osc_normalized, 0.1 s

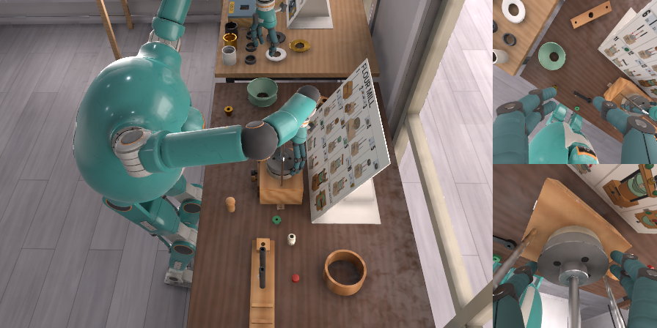R 450 -60 136, -27 -23 -93, 63 -77 1, 108, tips 0 -63 145, 12 62 146, -12 62 147. L 383 247 345, 0 -1 -100, 59 -81 1, 54, tips 0 36 145, 12 -35 146, -12 -35 147. Base. Camera 413 -934 1221, -6 62 -79, 100 5 -3

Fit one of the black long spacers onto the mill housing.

[0.000, 0.000, 0.037, 0.000, 0.000, 0.000, -0.71, 0.000, 0.000, 0.000, 0.000, 0.000, 0.000, 0.000, 0.000, 0.000, -0.008, 0.013, 0.022, 0.000, 0.000, -0.007, 0.14, 0.000, 0.000, 0.000, 0.000, 0.000, 0.000, 0.000, 0.000, 0.000, 0.000, 0.000, 0.000]
